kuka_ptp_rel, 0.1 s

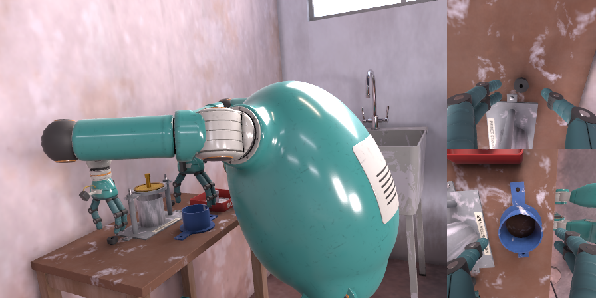R joints 102 42 -74 122 88 -88 -78, 346 -20 91, 0 1 -100, -100 -1 0, 110, tips 0 -64 145, 12 63 147, -12 63 147. L joints 102 59 -85 95 -87 77 59, 524 174 57, 0 0 -100, 100 2 0, 65, tips 0 42 145, 12 -41 146, -12 -41 147. Torso joints 431. Base. Camera -396 939 454, 53 -83 -17, -85 -52 -10

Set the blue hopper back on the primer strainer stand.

R: GRIP(109.7)
L: PTP_REL {A1 -0.15, A2 -0.12, A3 -0.06, A4 -0.10, A5 -0.13, A6 -0.14, A7 0.00}
L: GRIP(65.5)
